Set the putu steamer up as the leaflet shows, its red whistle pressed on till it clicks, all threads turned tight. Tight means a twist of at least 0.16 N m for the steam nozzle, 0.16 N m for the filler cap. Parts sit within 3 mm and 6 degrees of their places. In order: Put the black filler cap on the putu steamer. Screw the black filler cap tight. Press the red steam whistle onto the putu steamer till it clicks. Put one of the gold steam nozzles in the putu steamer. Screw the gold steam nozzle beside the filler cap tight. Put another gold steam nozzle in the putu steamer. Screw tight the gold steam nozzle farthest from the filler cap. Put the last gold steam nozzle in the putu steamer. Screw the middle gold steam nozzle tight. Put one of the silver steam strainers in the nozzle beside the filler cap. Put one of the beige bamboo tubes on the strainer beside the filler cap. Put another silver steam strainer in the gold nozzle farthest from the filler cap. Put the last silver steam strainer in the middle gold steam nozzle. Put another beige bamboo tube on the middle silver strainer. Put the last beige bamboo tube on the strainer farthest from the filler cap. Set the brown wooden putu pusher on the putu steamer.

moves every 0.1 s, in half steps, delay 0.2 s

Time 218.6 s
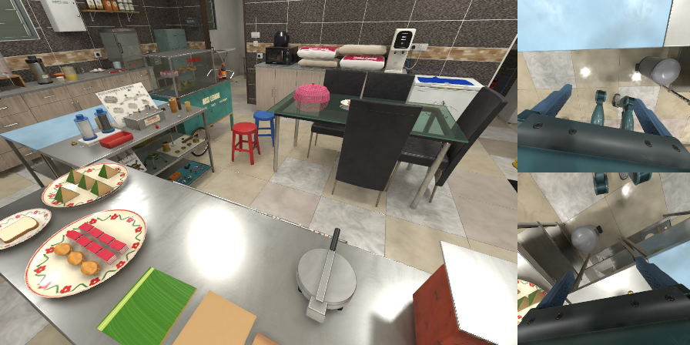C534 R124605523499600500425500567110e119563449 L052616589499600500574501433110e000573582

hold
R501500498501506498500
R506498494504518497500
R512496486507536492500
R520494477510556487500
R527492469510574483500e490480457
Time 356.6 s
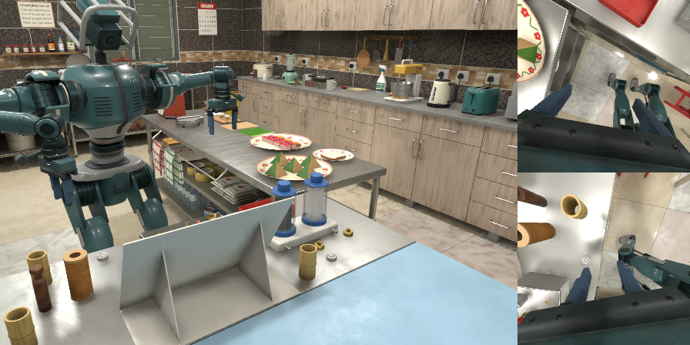C520 R360613505500600500421500561047e285546501 L472592615500600500427500432110e476545687

B506540416
B506539417
B506538418
B506538419
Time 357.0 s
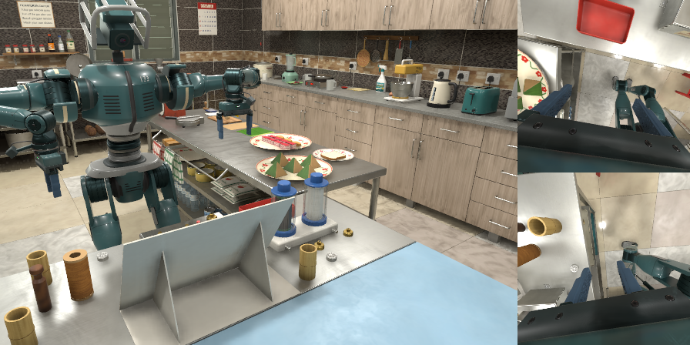C520 R348613518500600500438500579047e274546533 L484592597500600500412500452110e506545666

B505537422
B505535425
B505533429
B504531433
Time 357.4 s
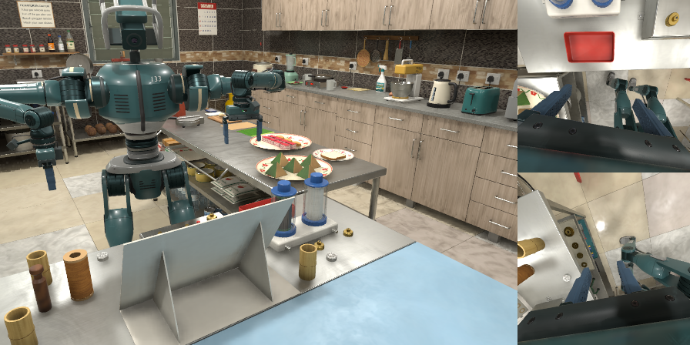C520 R340613533500600500459500591047e271546564 L491592577500600500403500474110e528545639

B503529438
B503527443
B503524449
B503521455
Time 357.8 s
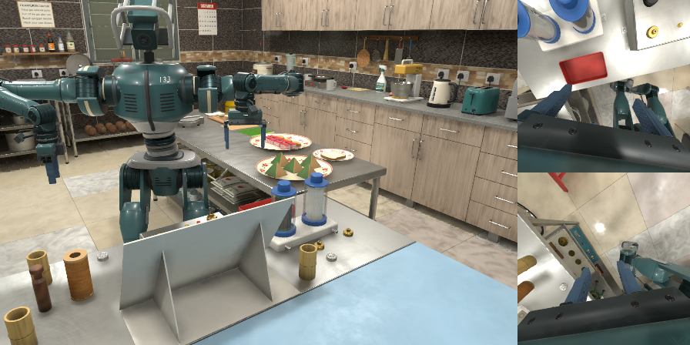C520 R336613546500600500477500597047e275546589 L493592560500600500400500494110e541545615

B502518461
B502515468
B501512474
B501509481
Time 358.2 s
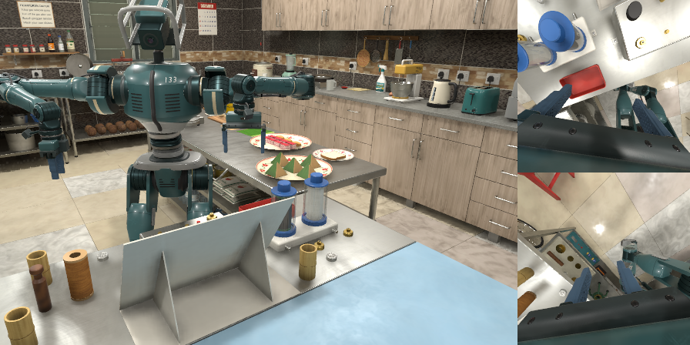C520 R335613555500600500490500599047e279546604 L492592548500600500400500506110e546545598

B500505489
hold
hold
hold
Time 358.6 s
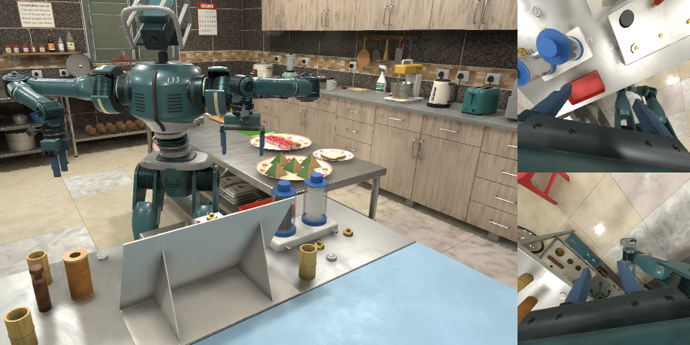C520 R335613558500600500495500600047e281546609 L491592544500600500401500511110e548545593

hold
L502500500500498500460
L508500496500486500460
L520500490500468500460
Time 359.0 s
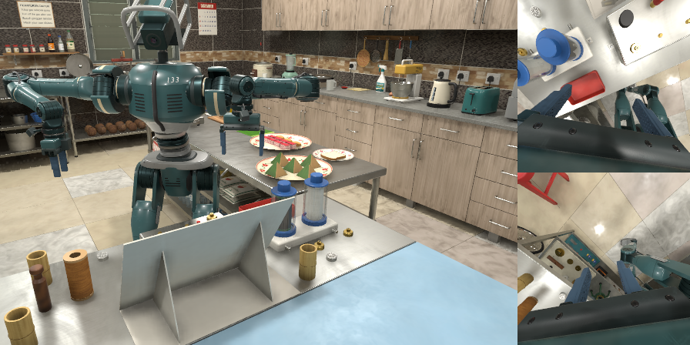C520 R335613558500600500495500600047e281546609 L491592544500600500401500511110e548545593

L538500484500440500460
L552500478500414500500
L560500474500398500500
L564500472500394500500
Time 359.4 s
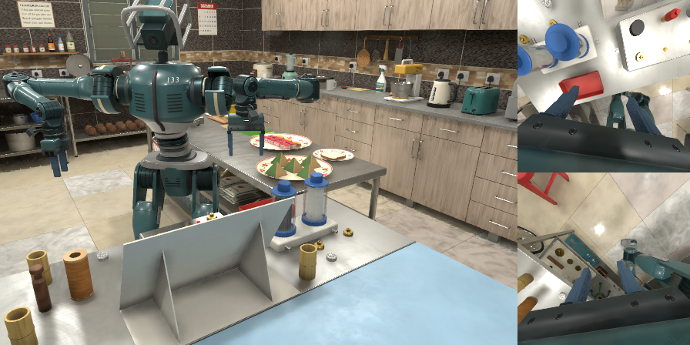C520 R335613558500600500495500600047e281546609 L497592542500600500402500479077e548548596

L566500472500392500500
L566500472500390500500
L566500472500390500500
L564500472500392498500
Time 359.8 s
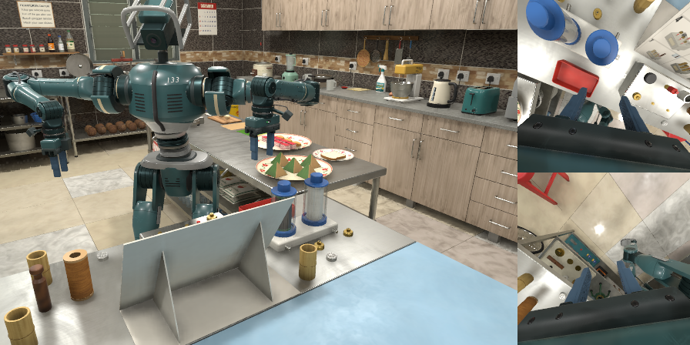C520 R335613558500600500495500600047e281546609 L511592535499600500447500416059e549551599

L564500472500390498500
L564500470500390500500
L564500470500392500500
L564500472500392498500
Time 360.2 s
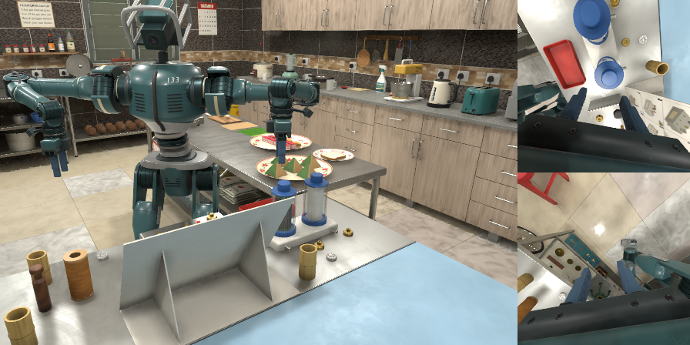C520 R335613558500600500495500600047e281546609 L524592529500600500525500403059e549550599

L564500472500390498500
L564500470498390500500
L564504470498392500500
Re502500500 L564518472500394500500e496484482
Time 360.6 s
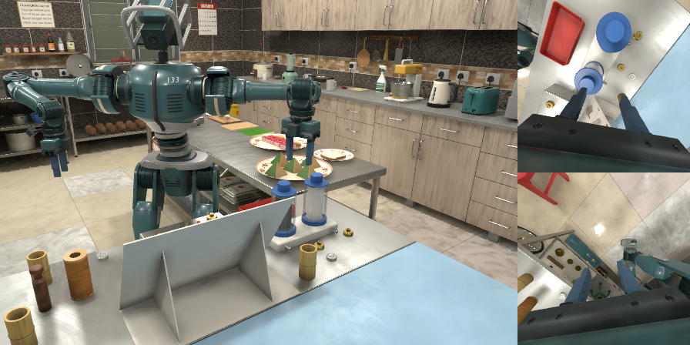C520 R335613558500600500495500600047e281546609 L538592523500600501587500451059e548549596

L554552476500408498500
L542586482500430498500
L524614490500460498500
L508624496
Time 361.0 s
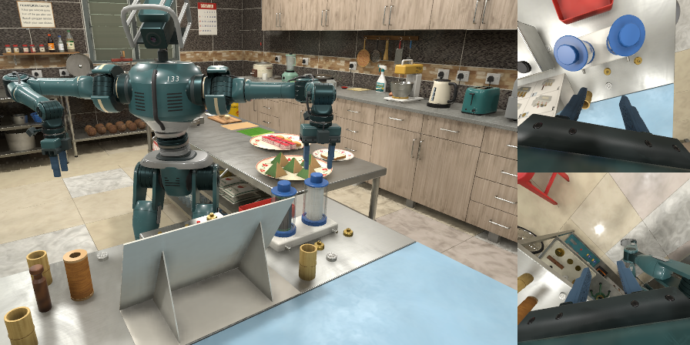C520 R335613558500600500495500600047e281546609 L551599517500600500598500521059e547547591

L500626500
L498616500
L498588500
L498556500
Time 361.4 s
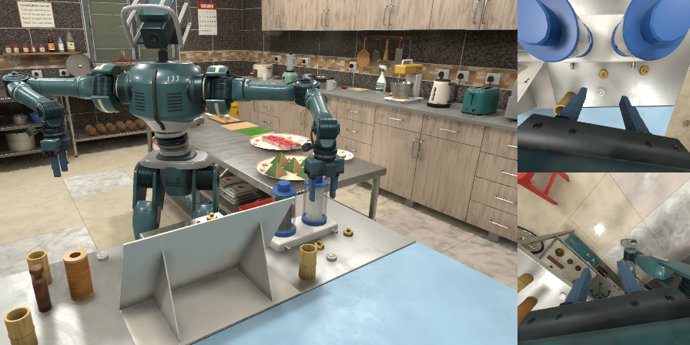C520 R335613558500600500495500600047e281546609 L553625517500600501595499533059e546549587

L498526500
hold
hold
hold
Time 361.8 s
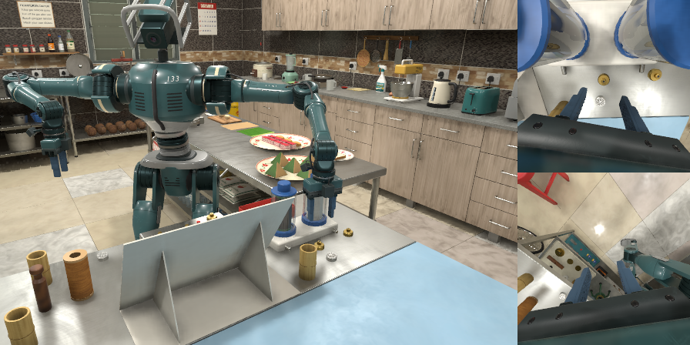C520 R335613558500600500495500600047e281546609 L553635517500600500595500532059e546550585

L500510500
L500524500
L502542500
L502554500
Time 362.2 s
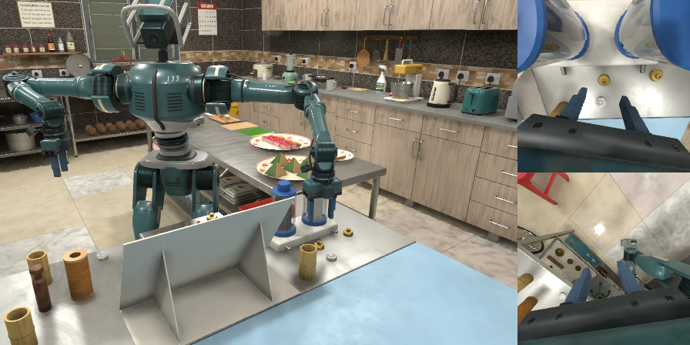C520 R335613558500600500495500600047e281546609 L553637517500600500595500532059e545550584

L500548500
L500532500
L500516500
hold
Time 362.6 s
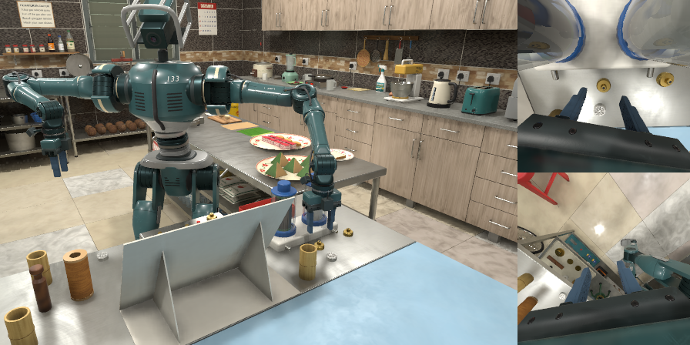C520 R335613558500600500495500600047e281546609 L553647517500600501595500532059e544553580

L500500500
hold
L500500500
L500512500
L500526498
L500544498
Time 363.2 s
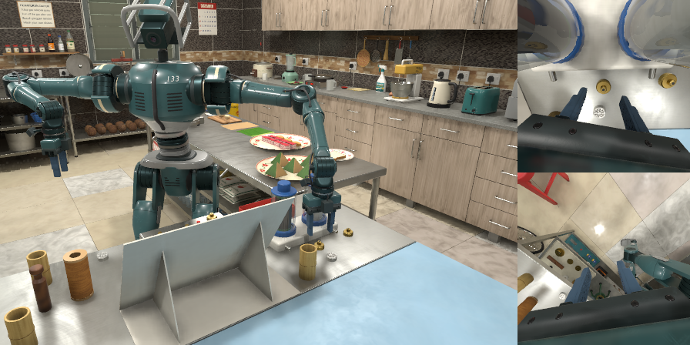C520 R335613558500600500495500600047e281546609 L553648517500600500595500532059e543553579

L500554500
L500548500
L500532500
L502516500
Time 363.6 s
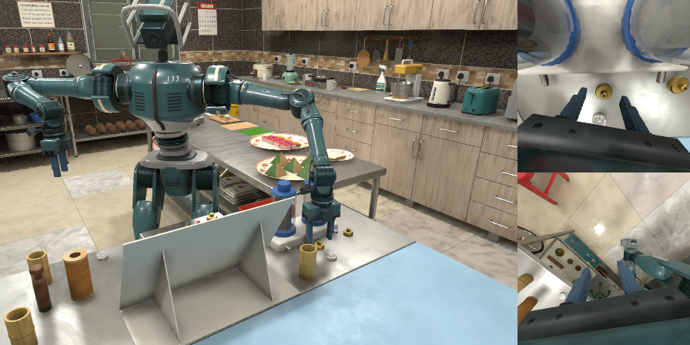C520 R335613558500600500495500600047e281546609 L553657517500600501595500532059e541557574

hold
L500500500
L500500500500500500460
L500500500
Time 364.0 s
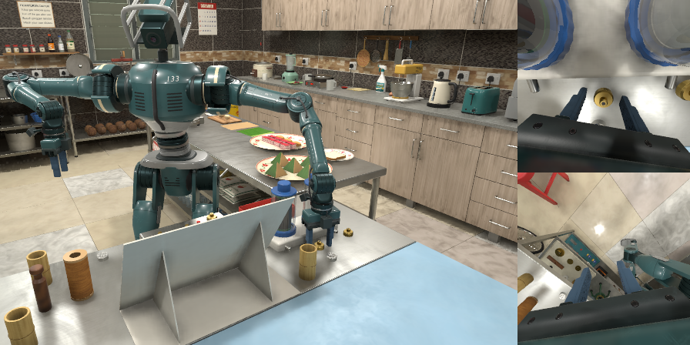C520 R335613558500600500495500600047e281546609 L553661517500600500595500532059e540558573

hold
hold
hold
hold
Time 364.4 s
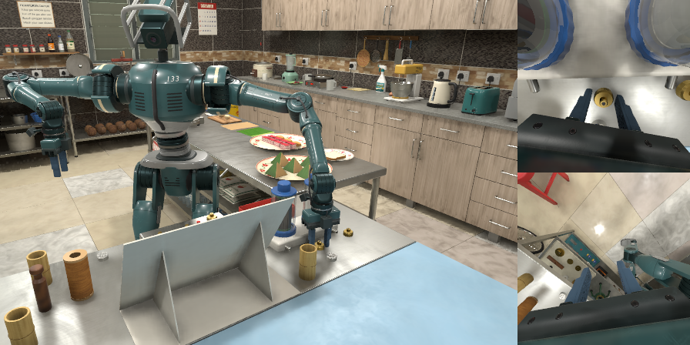C520 R335613558500600500495500600047e281546609 L553661517500600500595500532033e540558573

hold
hold
L500482500
L496460498500498500500
L482430488500492500500
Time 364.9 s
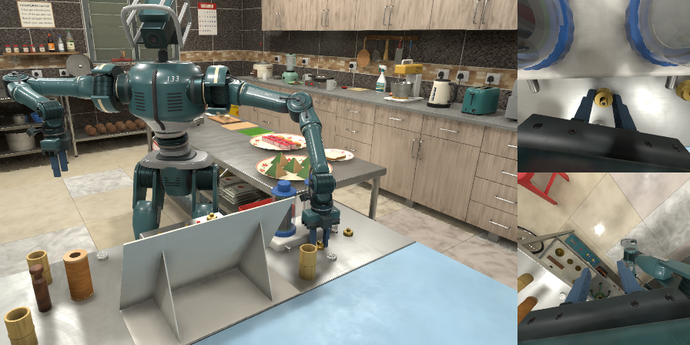C520 R335613558500600500495500600047e281546609 L553659517500600501595500532032e541558574

L466408476500484500500
L450394466500476502500
L440394460500472502500
L438392458500470500500
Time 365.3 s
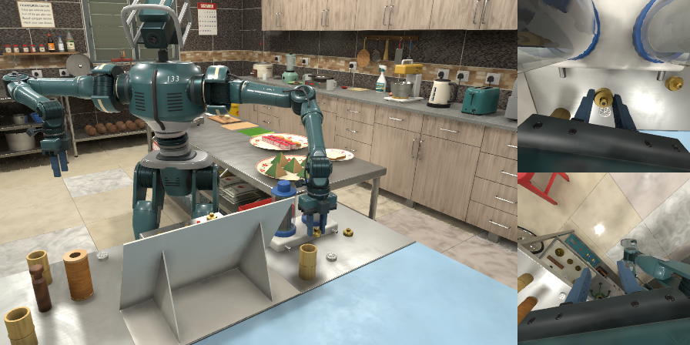C520 R335613558500600500495500600047e281546609 L546641512500600500591500542032e543552578

L436392458502470500500
L436394458502470502500
L434396458500470502500
L420410460500470500500e476464460
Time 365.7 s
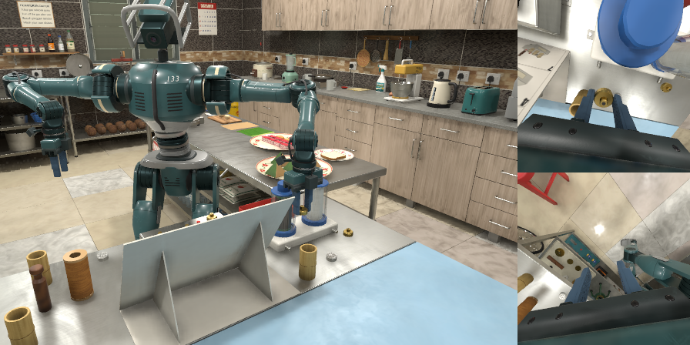C520 R335613558500600500495500600047e281546609 L533618503500600500579500561032e542546575

L404428464500470500500
L388456468500468500500
L376482475500468502500
L370498479502470502500
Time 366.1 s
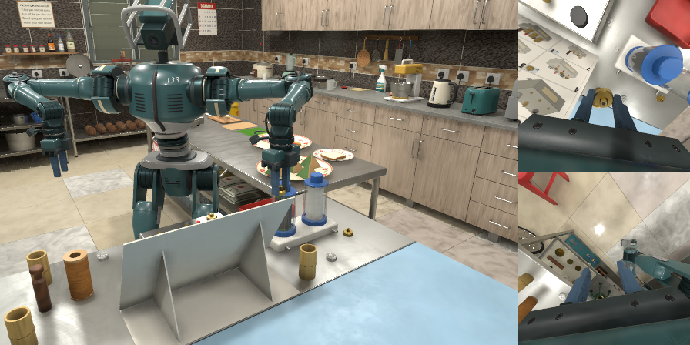C520 R335613558500600500495500600047e281547609 L513603495500600500563500577032e536540566

L370500481500472500500
L370500481500470500500e440482440
L370500481500470502500
L370504483500470502500
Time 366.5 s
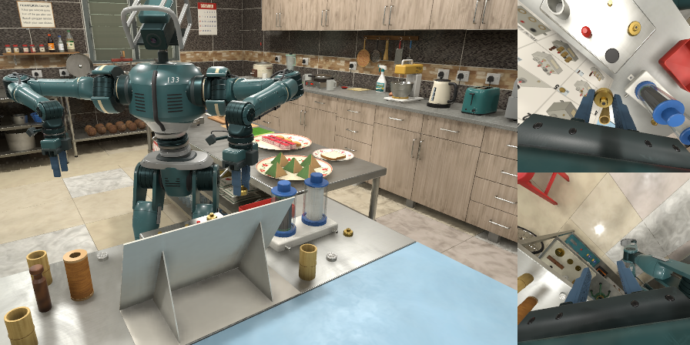C520 R335613558500600500495500600047e281547609 L486603491501600500545500589032e525537554

L372514489500470500500
L378534501500468500500
L386554512500468502500
L396570522500470502500
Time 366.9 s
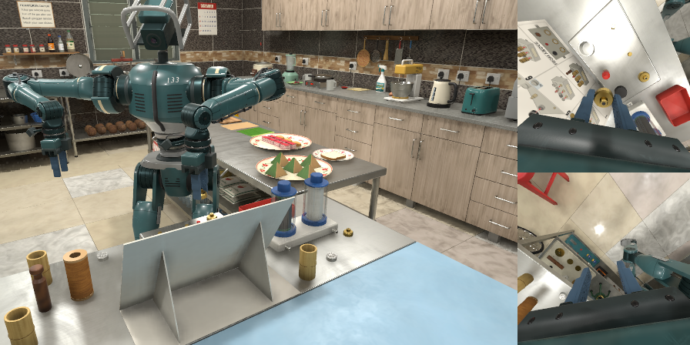C520 R335613558500600500495500600047e281547609 L459606489501600501524499597032e509536542

L400578526500470502500e434524468
L404578528498472500500
L414570524498474500500
L434552520500480500500
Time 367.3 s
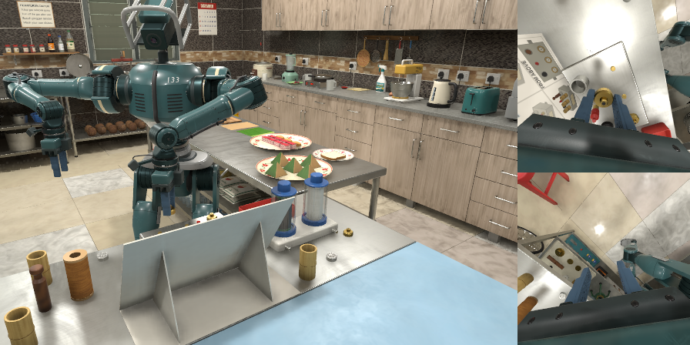C520 R335613558500600500495500600047e281547609 L437622494500600500502500600032e494542535

L460532512500488502500
L482514506500494502500
L494504502
hold
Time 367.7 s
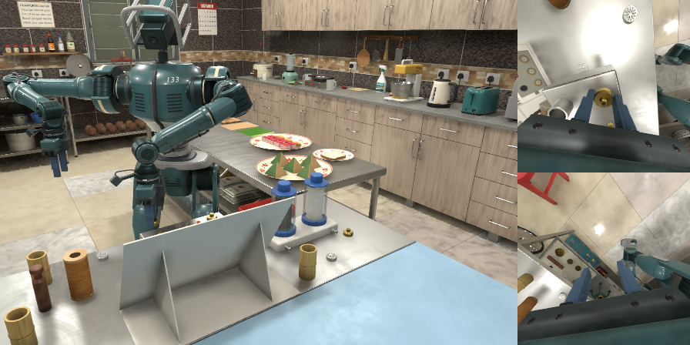C520 R335613558500600500495500600047e281547609 L427630497500600500492500600032e487546533

hold
L512504500
L522510500
L528516500
L526518498
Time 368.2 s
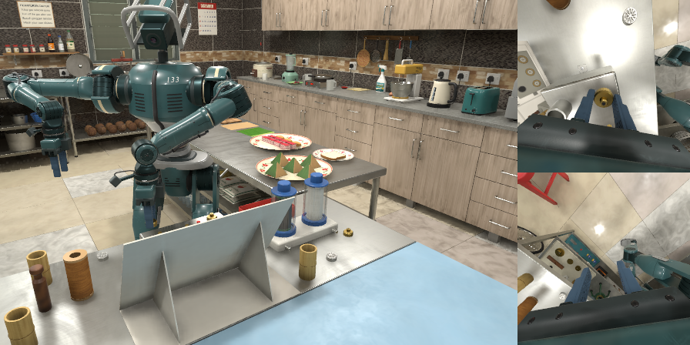C520 R335613558500600500495500600047e281547609 L428631497500600500491500600032e488547533

L518518498
L506518500
L502516500
L500514500
